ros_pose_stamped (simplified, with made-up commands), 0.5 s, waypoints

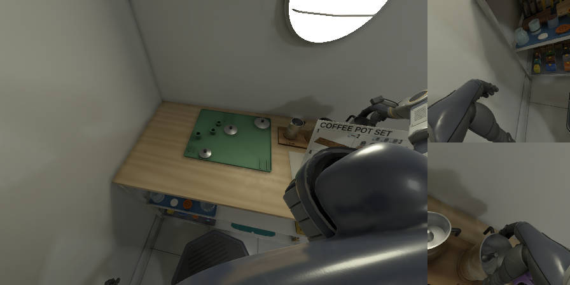R 259 -841 953, 0 0 -100, 69 -73 0, 80, tips 14 -6 124, 23 89 126, 6 89 127, -10 43 56, -22 42 51. L 140 363 601, 0 0 -100, -100 -10 0, 96, tips 15 12 123, 21 -106 124, 4 -106 125, -13 -107 122, -28 -104 102. Base. Camera 98 -31 1455, 55 -25 -80, -41 -91 0
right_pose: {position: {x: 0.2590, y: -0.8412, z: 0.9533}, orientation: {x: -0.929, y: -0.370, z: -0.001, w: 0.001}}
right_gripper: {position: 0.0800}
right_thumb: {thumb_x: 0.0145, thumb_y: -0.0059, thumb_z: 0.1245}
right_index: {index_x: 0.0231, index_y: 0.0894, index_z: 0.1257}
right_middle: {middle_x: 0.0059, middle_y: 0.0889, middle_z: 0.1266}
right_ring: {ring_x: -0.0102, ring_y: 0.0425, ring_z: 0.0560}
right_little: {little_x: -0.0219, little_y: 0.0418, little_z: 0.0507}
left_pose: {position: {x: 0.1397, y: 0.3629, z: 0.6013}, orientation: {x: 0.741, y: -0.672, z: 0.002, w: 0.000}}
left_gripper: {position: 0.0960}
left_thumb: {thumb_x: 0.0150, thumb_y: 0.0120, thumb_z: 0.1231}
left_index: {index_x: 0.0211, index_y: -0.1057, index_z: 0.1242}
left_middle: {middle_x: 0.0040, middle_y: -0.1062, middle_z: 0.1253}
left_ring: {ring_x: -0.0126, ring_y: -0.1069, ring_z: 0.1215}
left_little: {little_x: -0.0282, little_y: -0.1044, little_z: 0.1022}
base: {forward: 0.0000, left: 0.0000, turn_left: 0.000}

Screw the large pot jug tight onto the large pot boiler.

right_pose: {position: {x: 0.2564, y: -0.8410, z: 0.9494}, orientation: {x: -0.996, y: -0.092, z: 0.000, w: 0.000}}
right_gripper: {position: 0.0649}
right_thumb: {thumb_x: 0.0158, thumb_y: 0.0361, thumb_z: 0.1256}
right_index: {index_x: 0.0206, index_y: 0.0604, index_z: 0.1226}
right_middle: {middle_x: 0.0063, middle_y: 0.0648, middle_z: 0.1223}
right_ring: {ring_x: -0.0104, ring_y: 0.0428, ring_z: 0.0559}
right_little: {little_x: -0.0214, little_y: 0.0418, little_z: 0.0505}
left_pose: {position: {x: 0.1398, y: 0.3628, z: 0.6015}, orientation: {x: 0.741, y: -0.672, z: 0.002, w: 0.000}}
